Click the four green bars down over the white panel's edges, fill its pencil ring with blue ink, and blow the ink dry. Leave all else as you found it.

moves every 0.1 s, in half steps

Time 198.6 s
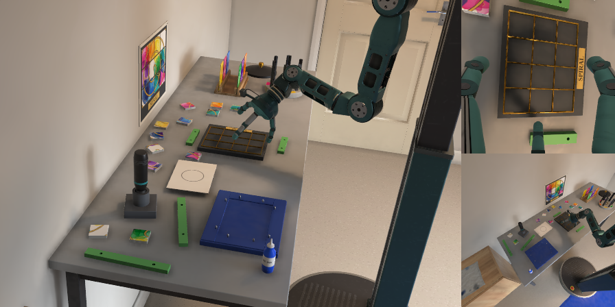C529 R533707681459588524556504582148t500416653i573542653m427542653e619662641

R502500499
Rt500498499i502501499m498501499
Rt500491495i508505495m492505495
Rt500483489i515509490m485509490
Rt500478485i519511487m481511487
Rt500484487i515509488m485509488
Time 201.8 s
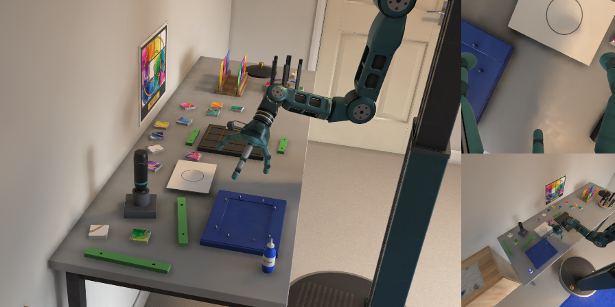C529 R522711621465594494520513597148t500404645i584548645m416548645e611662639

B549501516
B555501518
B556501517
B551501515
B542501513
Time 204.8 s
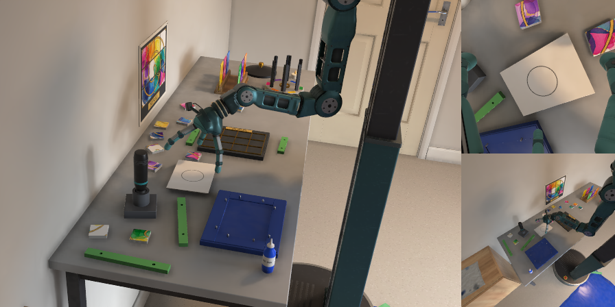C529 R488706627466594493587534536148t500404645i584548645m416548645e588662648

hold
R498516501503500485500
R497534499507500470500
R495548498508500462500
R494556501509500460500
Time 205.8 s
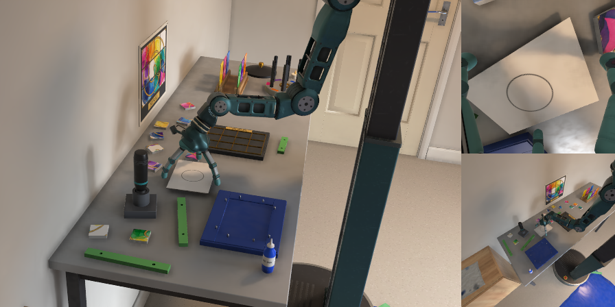C529 R488724628500600500593500537148t500404645i584548645m416548645e569661645

R500504500
hold
hold
Rt500504503i495497503m505497503
Rt500510506i491495506m509495506
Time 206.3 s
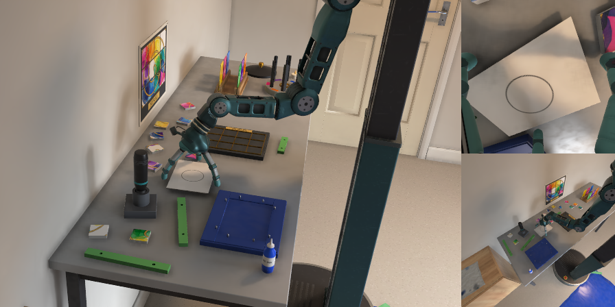C529 R487724628500600500593500537148t500404645i584548645m416548645e569661645

Rt500513507i488493507m512493507
Rt500511505i488493506m511494505
Rt500507502i487493504m510494502
Rt500504501i488493504m506496501
Rt500492496i491495503m500500501
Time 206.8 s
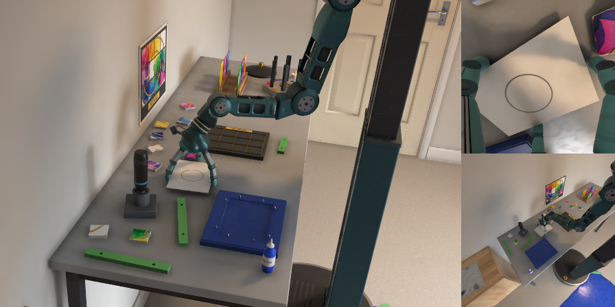C529 R488724628500600501593500537148t500416652i571541651m429541651e569661645

Rt500495498m502499501
Rt500502501i492495503m511494503
Rt500513505i482489503m520488503
Rt500518506i477487503m524486503
hold
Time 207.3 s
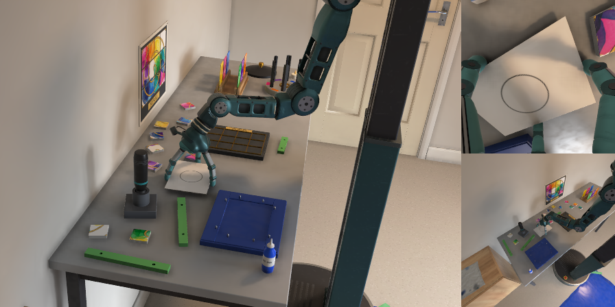C529 R488724628500600500593500537141t500413651i563537653m434538653e569661645

Ri484491502m521488503
R500492500i488493502
R500480500m520487503
R501470497504496500500i489493502m520486503
R504462494508490503500i489492502m520486503
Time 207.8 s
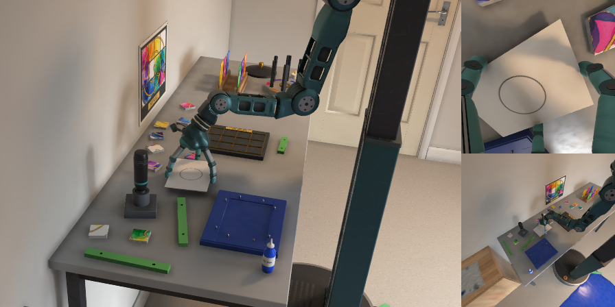C529 R488721628500600501592500538139t500413651i561535654m434538653e569661645

R505454488516480505500t499516505i489492502m520485503
R511452486524470508500i489492502m520485503
R514452479530458510500t499516505i489492502m520485503
R517454476535452511500t499516505i489492502m519484503
R518456477539450511500t499516505i489492502m519484503
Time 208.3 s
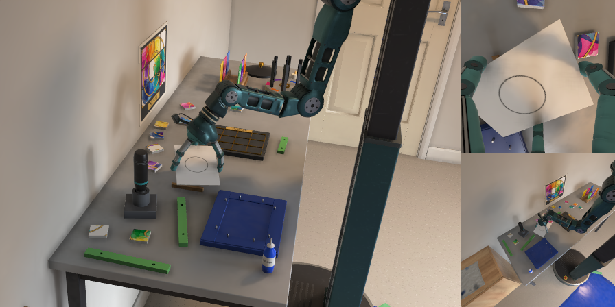C529 R490708624488596523576494565139t500414652i561535654m434538653e572661643

R518458477540448513500t499516504i489492501m519483502
R519460477538446512500t499516504i490492501m519483502
R519462477538448512500t499516504i490492501m519482503
R518464477538448512500t499515504i490492501m519482503
R519466479538448512500t498515504i491492501m519481503
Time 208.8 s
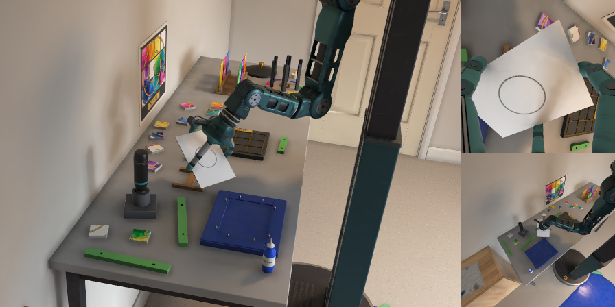C529 R495696618459580544538472588138t500414651i560535654m434538652e578662644

R519468479538448512500t498515504i491492501m518481503
R519470479537446515500t498516504i492493501m518481503
R519474481537446515500t498516504i492493501m518481503
R519476481538448512500t498515504i493493501m518480503
R518480482538448512500t498515504i493493501m518480503
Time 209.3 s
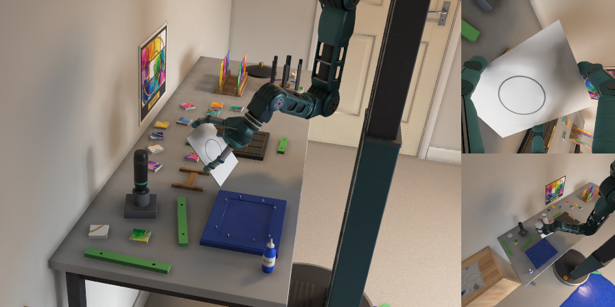C529 R499688612428557539499442582138t500414651i560535654m434538652e586662649

R516486483536446513500t498515504i493493501m518480503
R516494483537446515500t498515504i494493501m518480503
R518498482537448515500t498515505i494493502m518480503
R518498482536448513500t498515505i494493502m518480503
R516500483536446513500t498515504i494493501m518480503
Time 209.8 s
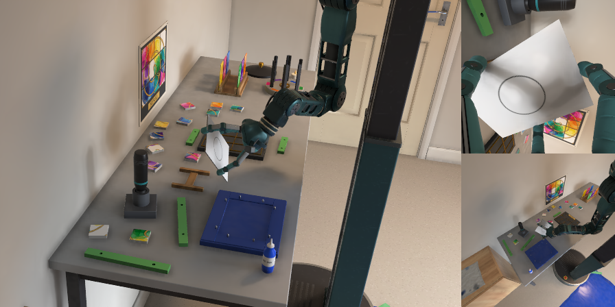C529 R503685606408536513474417549138t500414651i560535654m434538652e593662658

R516500483537446515500t498516504i494493501m518480503
R516498483537446515500t498516504i494493501m518480503
R516498483537446515500t497515504i495493501m518480503
R514500484538446512500t497515504i495493501m519480503
R513498482538446512500t497515504i495493501m519481503
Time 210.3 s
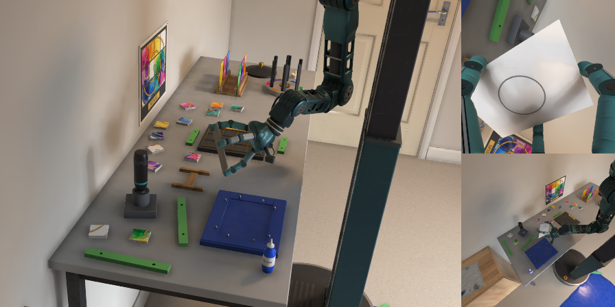C529 R507685601407526474473404502138t500414651i560535654m434538652e600659665

R513498482537446515500t497515504i495493501m519481503
R513498482537446515500t497515504i495493501m519481503
R513498482537446515500t497515505i495493501m519481503
R513498482537446515500t497515505i495492501m519481503
R513498482537446515500t497515505i496492501m519481503
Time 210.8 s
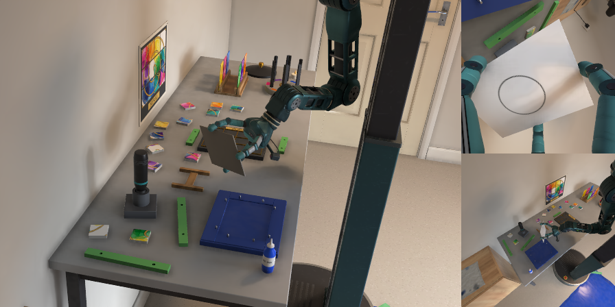C529 R512684595426529440496408460138t500413651i560535654m434538652e605659664

R512496480537446515500t497516504i496492501m519481503
R512496480537446515500t497516504i496492501m519481503
R512496480537446515500t497515504i496492501m519481503
R512500480539446514500t497515504i496492501m519481503
R513504478539446514500t497515504i496492501m519481503
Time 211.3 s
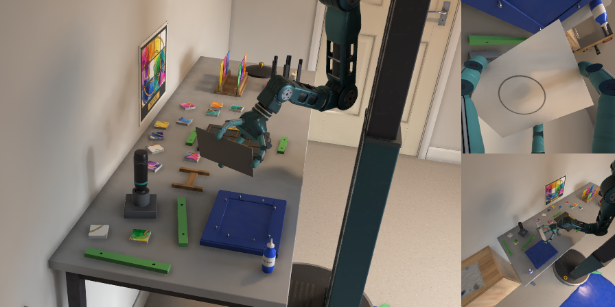C529 R516684589457546422535429438138t500414651i560535654m434538652e601660658

R511508478537448515500t497515504i496492501m519481503
R511514478538448517500t497515504i496492501m519481503
R513520478538446517500t497515505i496491501m519481503
R515524477537446515500t497515505i496491501m519481503
R515526477539446514500t497515505i496491501m519481503
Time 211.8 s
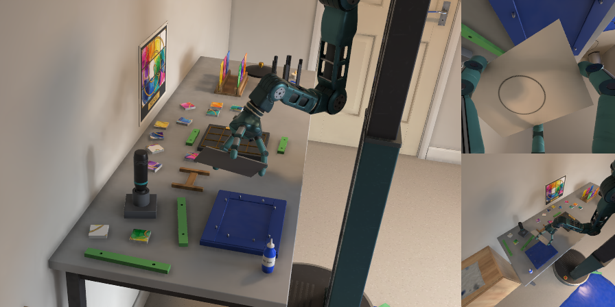C529 R520689583487569429573459446138t500413651i560535654m435538652e591662652

R515530477539448514500t497516504i497491501m519481503
R512532476537448515500t497516504i497491501m519481503
R512532476538448517500t497515504i497491501m519481503
R515534477538448517500t497515504i497491501m519481503
R517536476538448517500t497515504i497491501m519481503
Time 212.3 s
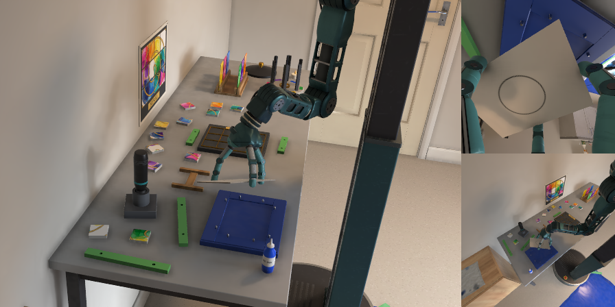C529 R525699577505590457597486480138t500414651i560535654m434538652e582662645

R516538474538448517500t497515504i497491501m519481503
R516542474537450515500t497515504i497491501m519481503
R515544477537452515500t497515505i497490501m519481503
R513542482530460514500t497515505i497490501m519481503
R511540486522470509500t497515505i497490501m519481503
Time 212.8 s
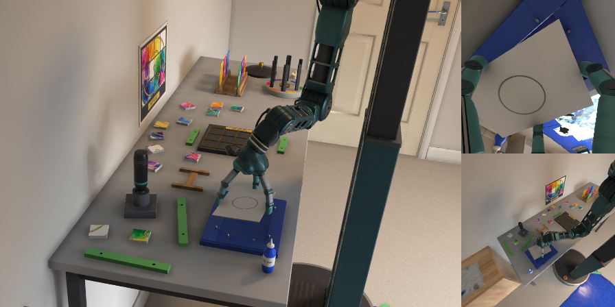C529 R529711572502600493597499523138t500413651i560535654m435538652e578661636

R507534492513482504500t497516504i498490501m519481503
R503524496506490504500t497516504i498490501m519481503
R502512499t497515504i498490501m519481503
Rt497515504i497490501m519481503
Rt497515504i497490501m519481503
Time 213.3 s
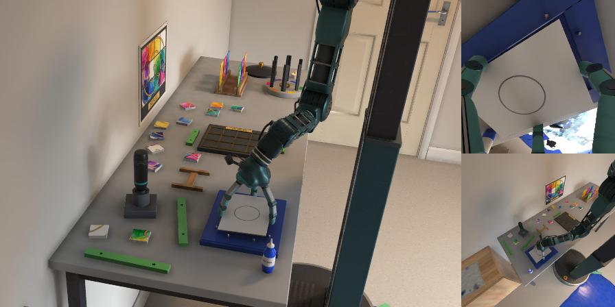C529 R530716571500600500595500532138t500414651i560535654m434538652e578661634

Rt497515504i497490501m519481503
Rt497515504i498490501m519481503
R499502503t497515504i498490501m519481503
R498506505t497515504i497490501m519481503
R499510507500498500500t497515505i497490501m519481503
R498512505t497515505i498490501m519481503
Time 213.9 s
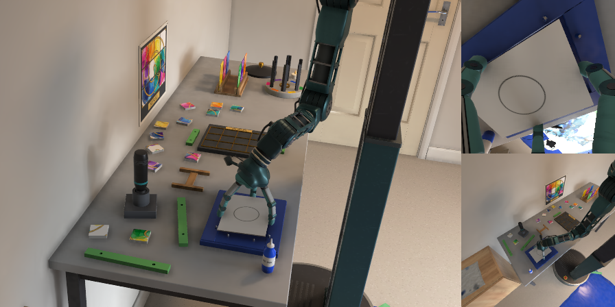C529 R529718572500600500594500533138t500413651i560535654m435538652e578661635

R500512504t497515505i498490501m519481503
R501510502t497516504i498490501m519481503
Rt497516504i497490501m519481503
Rt497515504i497490501m519481503
Rt497515504i497490501m519481503
Rt497515504i497490501m519481503
Rt497515504i497490501m519481503
Rt497515504i497490501m519481503
Rt497515504i497490501m519481503
Rt497515504i497490501m519481503
Rt497515505i497490501m519481503
Rt497515505i497490501m519481503
Rt497515505i498490501m519481503
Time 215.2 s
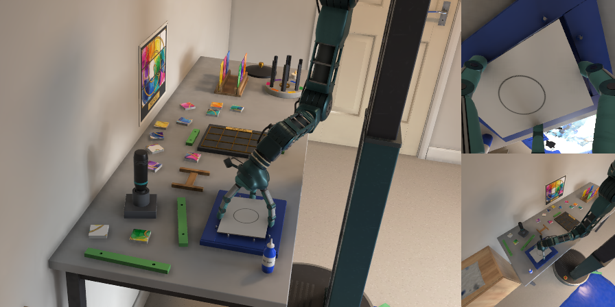C529 R529719572500600500594500533138t500413651i561535654m435538652e578661635

Rt497516504i498490501m519481503
R501502497t497516504i498490501m519481503
R501502497500498500500t497515504i497490501m519481503
Rt497515504i497490501m519481503
Rt497515504i497490501m519481503
Rt497515504i497490501m519481503
Rt497515504i497490501m519481503
Rt497515504i497490501m519481503
R501498502t497515505i497490501m519481503
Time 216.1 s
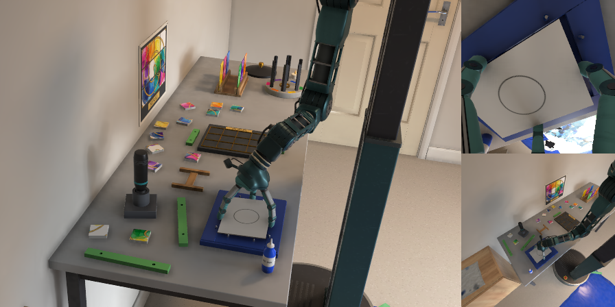C529 R530720572500600500594500534138t500414651i560535654m435538652e578661635

R501498506t497515505i498490501m519481503
R500498509500502500500t497515505i498490501m519481503
R501498511t497516504i498490501m519481503
R502500508t497516504i498490501m519481503
R501502506t497515504i498490501m519481503
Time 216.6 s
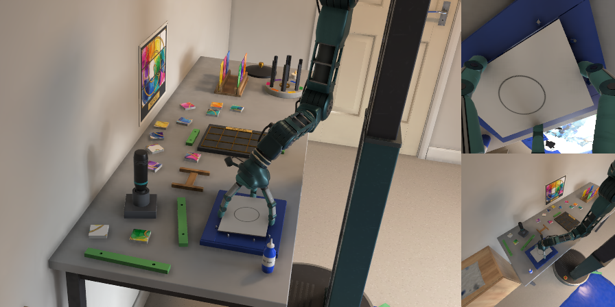C529 R530719574500600500594500533138t500414651i560535653m434538652e579662637

R500500504t497515504i498490501m519481503
Rt497515504i498490501m519481503
Rt497515504i498490501m519481503
Rt497515504i498490501m519481503
Rt498511504i497494501m515487503
Rt499504501i499497500m505495501
Rt500499500i501500500m499500500
Rt500499500i501501500m499501500
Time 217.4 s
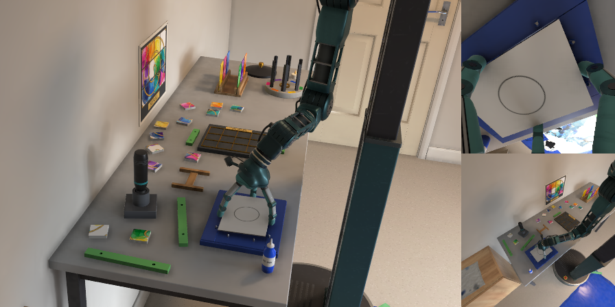C529 R530720574500600500594500533141t500412651i561535653m433539652e579662637

Rt500498500i502501500m499501500
R500500500t500498500i502501500m499501500
Rt500496499i507504501m495503501
Rt500494496i514508497m490506498
Rt500494496i515509495m489506496
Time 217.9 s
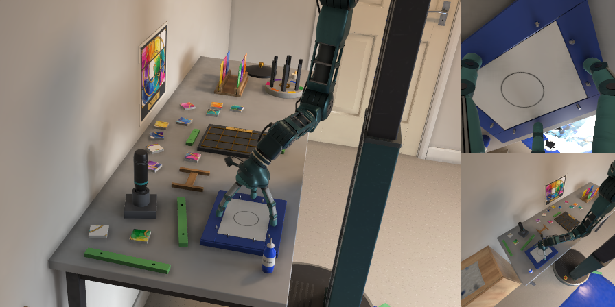C529 R530720574500600500594500533148t500406648i572541653m425543651e579662638

Rt500498498
Rt500502500i506504496
hold
hold
hold
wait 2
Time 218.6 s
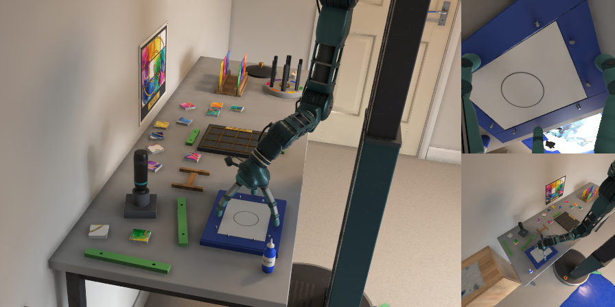C529 R530720574500600500594500533148t500407648i580546648m420546648e579662638

R500486500t500507504i495497503m507496504
R497472499498500501500t500512505i490494505m512493505
R488462499492502506500t500512504m512493504
R476458497484504513500t500508502i492495503m509495502
R454462494476506519500i491495501m509495500
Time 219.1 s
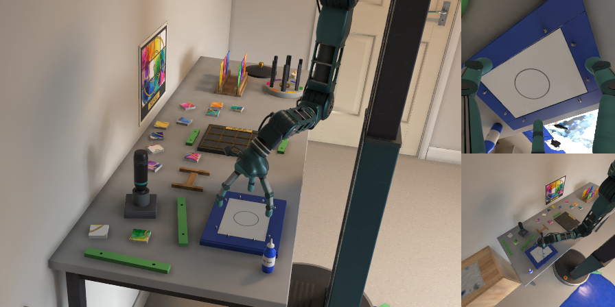C529 R526711573493599491595509531142t500421653i570540653m433539653e580662639

R432470490473510523500t500502500i489494500m510494500
R415480487475512522500t500504500i490494500m510494500
R401488483481514516500t500509500i490495500m510494500
R395496480496516505500t500510500i490494500m510494500
R394502478508516494500t500509500i490494500m510494500
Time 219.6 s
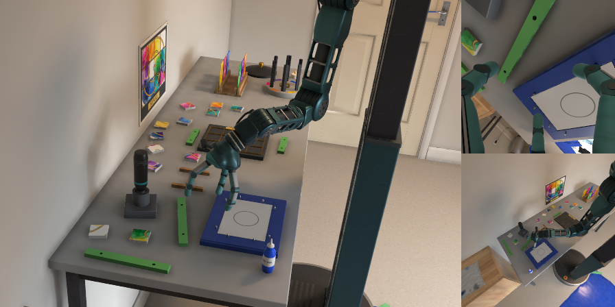C529 R500707569479596480596524516111t500431653i554531653m448530653e574661635

R404508479518514482500t500508500i490494500m510494500
R418510484525512474500t500508500i490494500m510494500
R439508486524508472500t500509500i490494500m510494500
R460508491518506477500t500509500i490494500m510494500
R483504497510502488500t500510500i490494500m505497500
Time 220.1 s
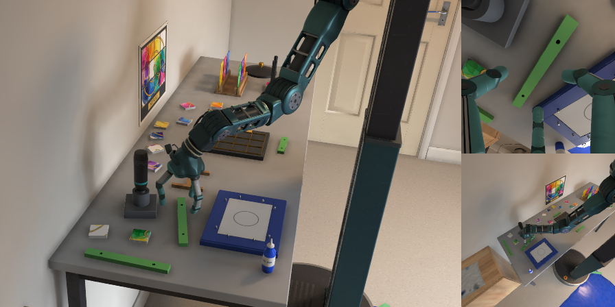C529 R483710565500600499600500510080t500444653i539523653m463522653e550647614

R496500502t500510500i496497500m504497500
Rt500510500i495497500m503498500
Rt500512500m503498500
Rt500501499i497498499m503498499
Rt500506499i491495498m509495498
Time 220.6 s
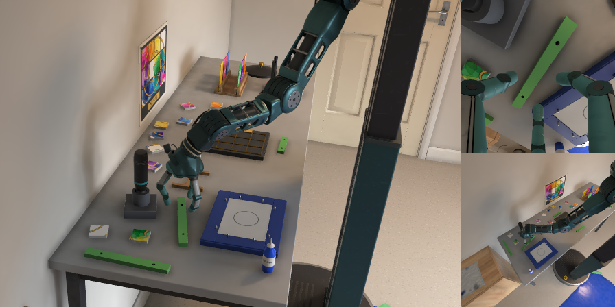C529 R483710566500600500599500510063t500456652i533519652m467519652e548646613

Rt500504500i500500499m501500500
R503512501502502499500t500506499i496498499m504498499
R505528502t500503500i504502501m496502501
R505538502t500501500
R505542502
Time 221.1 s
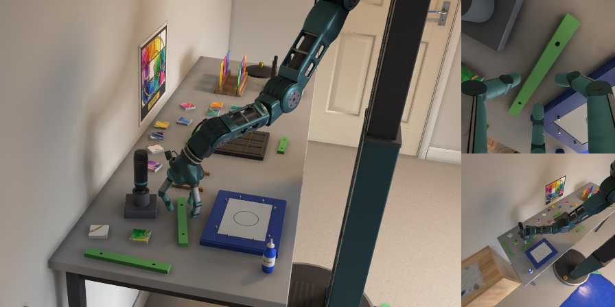C529 R484716566501600500600499509058t500462652i532519652m468519652e548645612

R504538500
R503530501
R500522500
R500518500
R500516500
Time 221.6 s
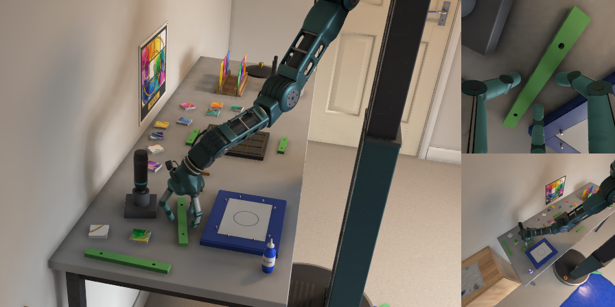C529 R484723566501600500600499509060t500462652i533519652m467519652e547644611

R500512500
R498506501
hold
R501502502
hold
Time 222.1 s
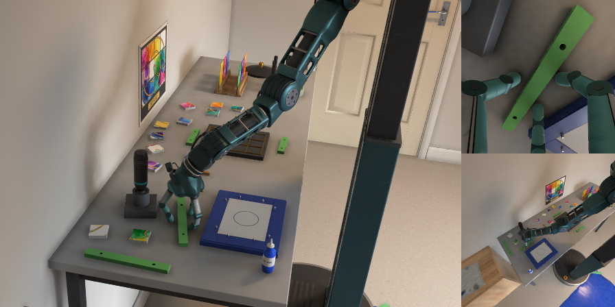C529 R484724566500600500600500509060t500462652i533519652m467519652e546643610

Rt500501500i499499500m501499500
Rt500507500i494497500m506496500
Rt500511500i490494500m510494500
Rt500511500i490494500m510494500
Rt500512500i490494500m510494500
Rt500506500i495497500m505497500
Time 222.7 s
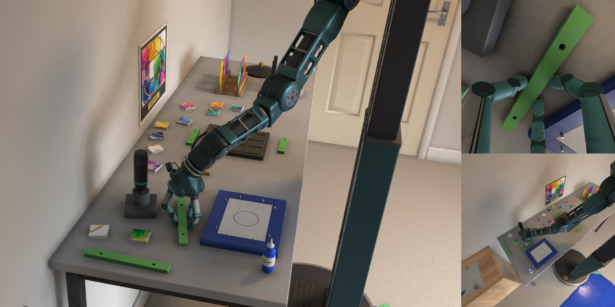C529 R484724566500600500600500509036t500474652i523513652m477513652e546644611

Rt500502499i496498498m504498498
Rt500504497i493496496m507496496
hold
R500492500t500508498i493496498m507496498
R504478498499502503500t500507498i493496498
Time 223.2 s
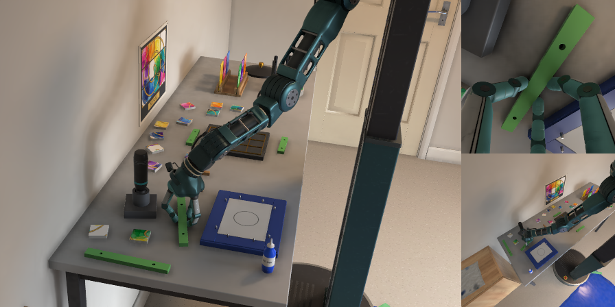C529 R484724566500600500600500509031t500475652i520511651m480511651e547644611

R512462496493502508500
R526452493486502516500
R547444487477504525500
R566442484470508529500
R584446484467510528500
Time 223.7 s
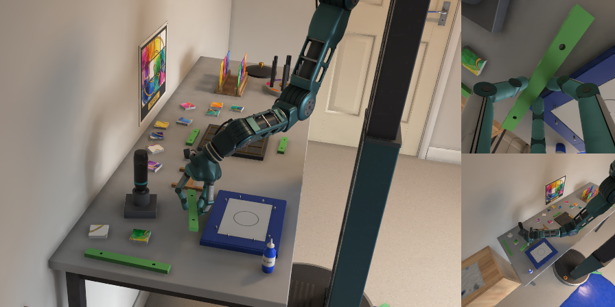C529 R493711563483597484598518504030t500475652i519511651m481511652e564656623

R595452483469510523500
R602464484474510511500
R608476487479510499500
R609490494490512489500
R607500499501512479500
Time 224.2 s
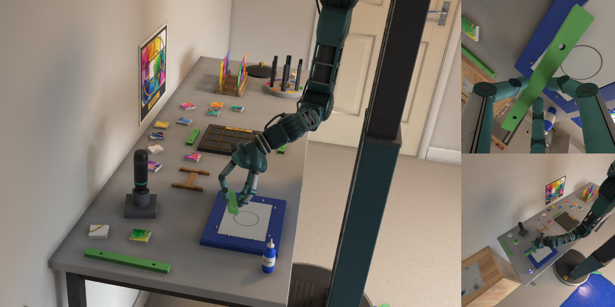C529 R521702560473591467596525489030t500475652i519511651m481511652e580662637

R601516504515512472500
R595532510528512468500
R577544510535510468500
R558552508537508472500
R538546508528504481500
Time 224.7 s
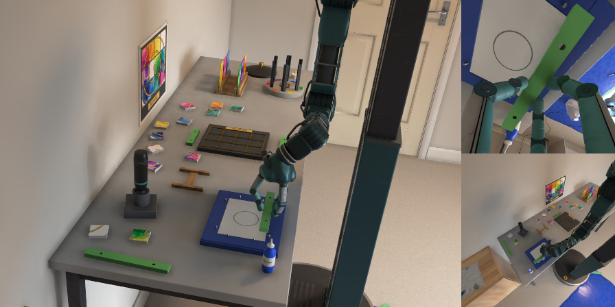C529 R544711563495600492598504482030t500475652i519511651m481511652e580660628

R521532505517502489500
R509518504
R503506501502500499500
hold
hold
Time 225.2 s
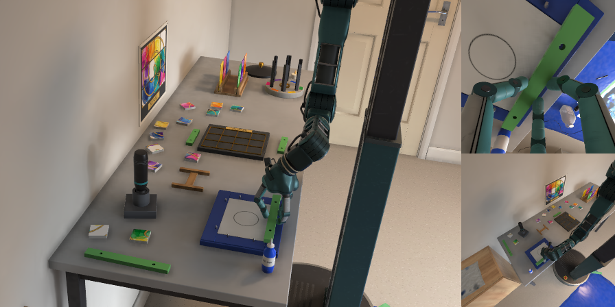C529 R547716564499600500598501481030t500475652i519511651m481511652e580659624

R498502501
R498506501
R499510503
R499512503
R501510502
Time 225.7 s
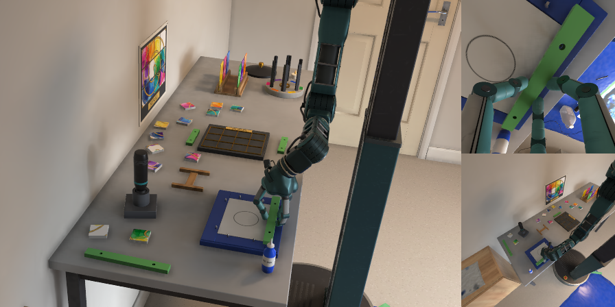C529 R547718564500600500598501481030t500475652i519511651m481511652e580659625

R500508500
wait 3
Rt500505498i495497498m504497498
Rt500502499i498499499m502499499
Rt500499500i501500500m499500500
Rt500499500i501501500m499501500
Rt500498500i502501500m498501500
Rt500498500i502501500m498501500
Rt500495500i505503500m494503500
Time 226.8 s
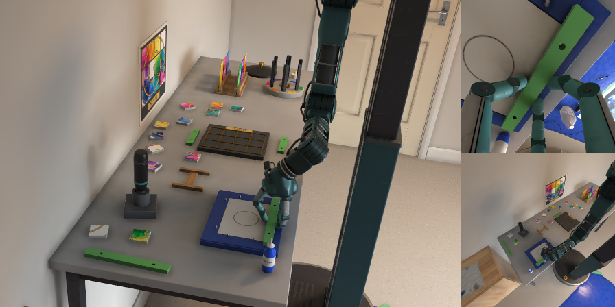C529 R547719564499600500598501481035t500472652i521512652m479512652e580659625

Rt500497500i507504501m493504501
hold
Ri503502501
Rm499500500
R502492499
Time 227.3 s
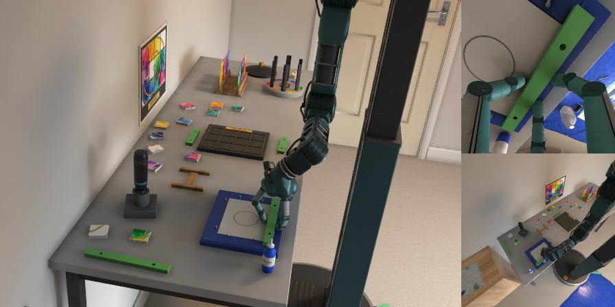C529 R547719564499600500598501481047t500469652i527516653m473516653e580659625

R502484499
R500478500
R498476501
R492480502
R483486502
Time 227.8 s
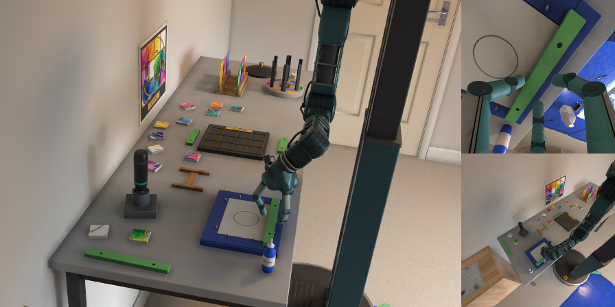C529 R547714564499600500598501481047t500469652i528516653m473516652e580659625

R477492503
R476500506
R484508504
R492514502
R498514501
